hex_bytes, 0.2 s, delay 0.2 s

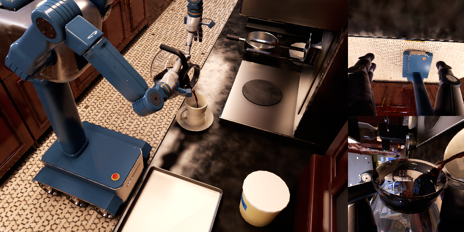R 49 598 783, 51 18 84, 0 98 -21, 94, tips 0 -56 145, 12 50 147, -12 60 146. L 85 659 1044, 0 100 0, -37 0 -93, 126, tips 0 75 145, 12 -74 147, -12 -74 147. Camera 785, 1 72 69, 100 -1 0

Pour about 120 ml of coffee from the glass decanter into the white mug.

80D7F77FD80980C849600800800800800800800800800800800800800800800800000800800800800800800800800800
